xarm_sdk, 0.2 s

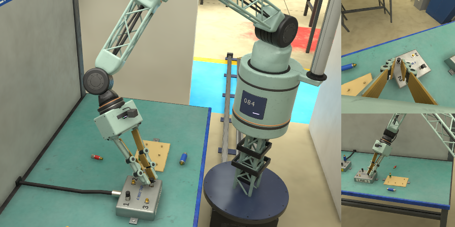R 902 -5 952, 4 64 -77, 100 -8 -1, 22. Base. Camera 1625 582 1771, -69 -49 -53, -60 80 5
arm.set_servo_cartesian([902.3, -5.3, 952.1, -179.0, -40.1, 85.1])
arm.set_gripper_position(104)
base.move(0.0, 0.0, 0.0)

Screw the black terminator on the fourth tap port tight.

arm.set_servo_cartesian([903.1, -0.5, 954.9, -179.3, -31.0, 85.2])
base.move(0.1, 0.0, 0.0)
